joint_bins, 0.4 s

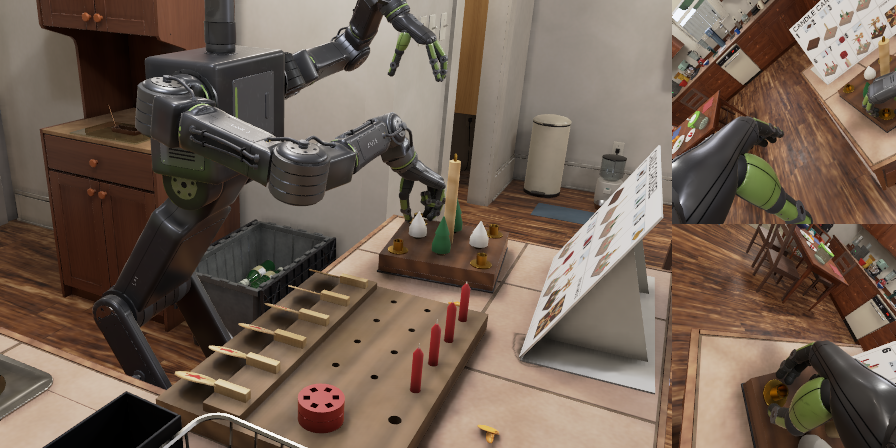R joints 79 14 -86 101 56 -63 42, 443 106 61, 0 1 -100, 65 76 0, 33, tips 15 23 124, 24 71 125, 6 71 125, -10 40 63, -22 40 57. L joints 120 83 -71 125 96 -101 42, 340 341 321, 0 0 -100, -100 0 0, 96, tips 15 12 123, 21 -106 124, 4 -106 125, -13 -107 122, -28 -104 102. Torso joints 458. Base. Camera 813 -1186 563, -37 85 -37, 91 41 3

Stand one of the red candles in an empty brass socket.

135 129 134 130 137 121 126 88 128 128 128 128 128 128 128 128 128 128 128 130 128 128 129 128 128 128 128 128 128 128 255 128 128 128 128 128 128 128 128 128 128 128 128 128 128 128 128 128 128 128
